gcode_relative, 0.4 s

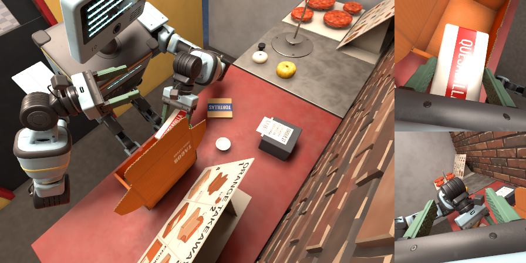R 444 -101 1168, 35 94 -7, 93 -35 -13, 80. L 492 -28 937, 11 -57 -82, -98 -20 0, 74. Base. Camera 853 -271 1543, -39 38 -84, 75 66 -5

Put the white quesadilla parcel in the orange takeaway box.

T2 G91 G1 X20.2 Y-91.8 Z-18.9 A-0.2 B0.3 C-8.6 S64.3
